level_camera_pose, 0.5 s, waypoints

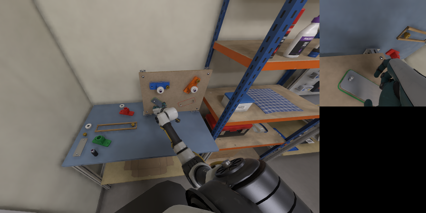R -1 569 636, -2 7 100, -71 70 -7, 35, tips 15 13 111, 16 81 113, 6 44 67, -10 42 58, -22 42 53. Base. Head -30 42. Camera 1544, 0 67 74, 100 0 0
R500642409498507600429570493035t500500500i500500500m500500500r500500500l500500500 B500500500 E500500

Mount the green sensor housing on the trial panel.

R500642402498507600429570493035i499500499m500499507r500497506l501497506
